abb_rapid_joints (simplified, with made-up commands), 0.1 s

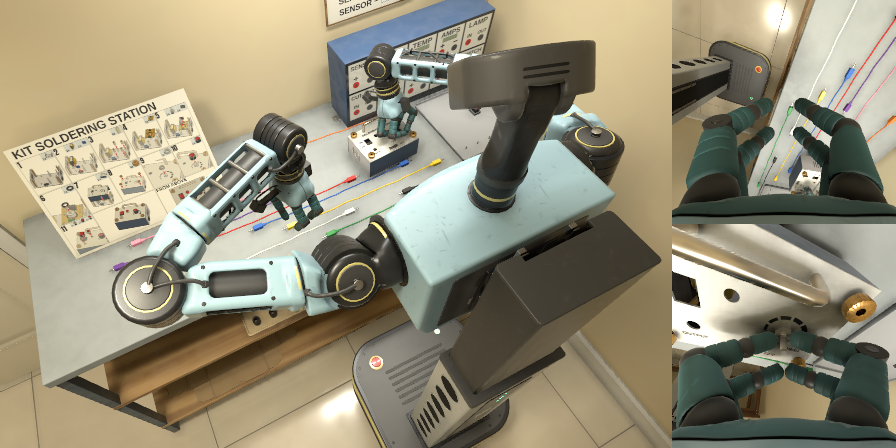R joints 79 19 -86 64 87 -104 108, 506 -138 72, -30 -15 -94, 46 -89 0, 10, tips 19 -13 108, 19 13 110, -19 8 108, -19 -8 107. L joints 141 77 -121 143 -68 94 84, 295 239 221, 0 0 -100, 94 34 0, 21, tips 18 18 131, 19 -19 131, -19 -19 131, -19 19 131. Torso joints 668. Base. Camera -211 353 963, 51 -20 -84, -43 -90 -5
T_ROB_R: MoveAbsJ [79.4,18.8,-86.4,63.5,86.8,-104.2,107.8], v10, fine, tool0;
T_ROB_R: g_MoveTo 10.0;
T_ROB_R: Set_thumb [18.6,-13.4,108.4];
T_ROB_R: Set_index [18.6,12.8,109.6];
T_ROB_R: Set_middle [-18.6,8.5,107.7];
T_ROB_R: Set_ring [-18.6,-8.1,107.5];
T_ROB_L: MoveAbsJ [141.2,77.3,-120.7,143.0,-68.3,93.6,83.5], v10, fine, tool0;
T_ROB_L: g_MoveTo 21.4;
T_ROB_L: Set_thumb [18.5,18.4,131.4];
T_ROB_L: Set_index [18.6,-19.2,130.9];
T_ROB_L: Set_middle [-18.6,-18.8,131.1];
T_ROB_L: Set_ring [-18.6,18.5,131.2];
Set_torso [667.7];
Set_base [0.0,0.0,0.0];

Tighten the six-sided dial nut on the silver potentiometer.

T_ROB_R: MoveAbsJ [80.9,18.7,-89.8,68.2,81.4,-104.0,88.9], v200, fine, tool0;
T_ROB_R: g_MoveTo 14.8;
T_ROB_R: Set_thumb [18.6,-15.9,108.4];
T_ROB_R: Set_index [18.6,15.4,110.0];
T_ROB_R: Set_middle [-18.6,10.5,107.8];
T_ROB_R: Set_ring [-18.6,-10.1,107.6];
T_ROB_L: Set_index [18.6,-18.7,130.9];
T_ROB_L: Set_middle [-18.6,-18.1,131.4];
T_ROB_L: Set_ring [-18.6,18.8,131.3];
Set_base [-0.1,0.1,0.0];
